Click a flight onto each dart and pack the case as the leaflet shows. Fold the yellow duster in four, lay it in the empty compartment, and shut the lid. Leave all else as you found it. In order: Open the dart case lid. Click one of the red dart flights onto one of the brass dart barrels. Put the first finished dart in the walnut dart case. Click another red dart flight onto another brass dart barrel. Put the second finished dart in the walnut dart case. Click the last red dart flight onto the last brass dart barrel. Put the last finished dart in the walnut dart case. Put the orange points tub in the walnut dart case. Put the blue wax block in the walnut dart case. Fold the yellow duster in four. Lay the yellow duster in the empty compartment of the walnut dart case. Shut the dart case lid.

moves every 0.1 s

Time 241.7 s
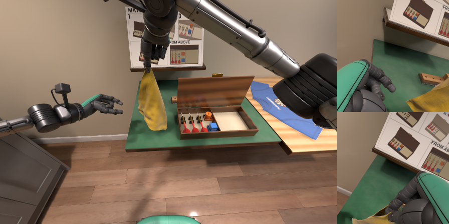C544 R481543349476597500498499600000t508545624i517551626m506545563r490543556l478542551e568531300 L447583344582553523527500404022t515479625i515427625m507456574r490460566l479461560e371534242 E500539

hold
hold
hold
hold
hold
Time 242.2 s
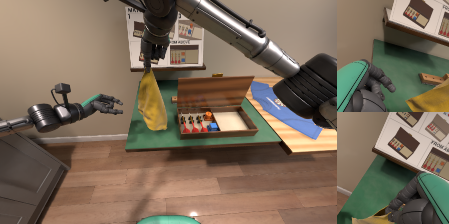C544 R481543349476597500498499600000t508545624i517551626m506545563r490543556l478542551e568531300 L447583344582553523527500404022t515479625i515427625m507456574r490460566l479461560e371534242 E500539

hold
hold
L502500503499505504500t500498500i500501500
L504501507499509509500t501492499i501507499m500500499r500500499l500500499e504484517
L504499510499511511500t500497500i500502500m499500500r500500501l500499500e505484520
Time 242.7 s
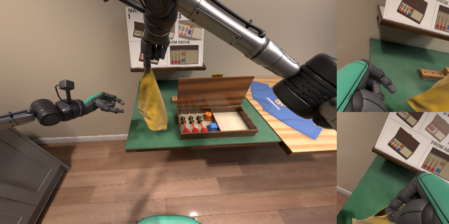C544 R481543349476597500498499600000t508545624i517551626m506545563r490543556l478542551e568531300 L448583346580558517520501402019t515477624i515429625m507456574r490460566l479461560e372530246 E500539

L506501509498512512500t500495499i500505499r500501500e507489519
Re500500500 L506501510499513512500t499502500i499499500m500500501r500500501e507497520
L507502512499516510500e509504523
L507503513498519506500i500499501e510509525
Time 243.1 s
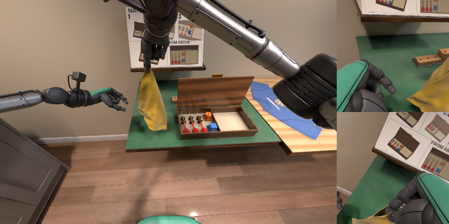C544 R481544349476597500498499600000t508545624i517551626m506545563r490543556l478542551e568531300 L450585351570571498497500400017t515475624i515431625m506457574r490460566l479460560e375529255 E500539

L508505514497520500500t500501500l500501500
L507505514497518494500
L506505512497516490500
L504505510497515488500e516528523
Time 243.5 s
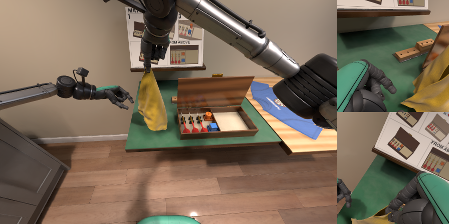C544 R481544349476597500498499600000t508545624i517551626m506545563r490543556l478542551e568531300 L453587355573564476471497404017t515476624i515431626m506456574r490460566l479461560e381536266 E500539

L504505509497514486500e519533522
L506508507497513486500e522532522
L509509505497511488500e523528520
L512510501497508492500e519524514
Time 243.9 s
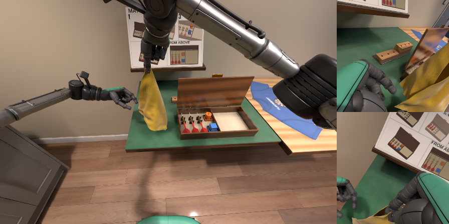C544 R481544349476597500498499600000t508545624i517551626m506545563r490543556l478542551e568531300 L456590358577549460454500411017t515476624i515431626m506456574r490460566l479461560e390549276 E500539

L513509496499504496500e509517504
L513508493e502513498
L513507492e500511495
L512507492e500511495
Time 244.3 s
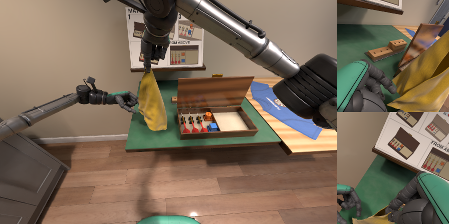C544 R481544349476597500498499600000t508545624i517551626m506545563r490543556l478542551e568531300 L462594355577547458452500412017t515476624i515431626m506456574r490460566l479461560e392555276 E500539

L512507493e500511495
L510506494e500509496
hold
L501500499
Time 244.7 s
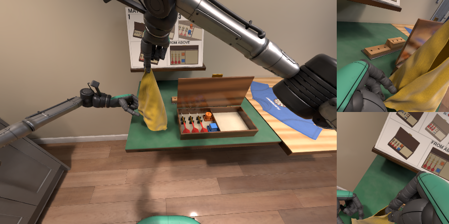C544 R481544349476597500498499600000t508545624i517551626m506545563r490543556l478542551e568531300 L465596353577547458452500412017t515476624i515431626m506456574r490460566l479461560e392559274 E500539

hold
hold
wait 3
L501499500t500496500i500506500
hold
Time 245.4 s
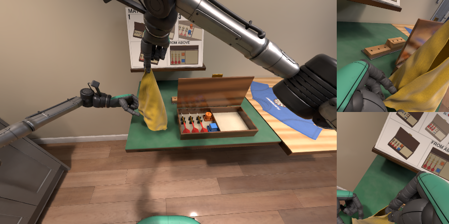C544 R481544349476597500498500600000t508545624i517551626m506545563r490543556l478542551e568531300 L465596353577547458452500412014t515474624i515434626m506456574r490460566l479461560e392559274 E500539

L502500500t500496500i500506499
L502500500t500496500i500507499
L502500500i500505500
L502500500t500497500
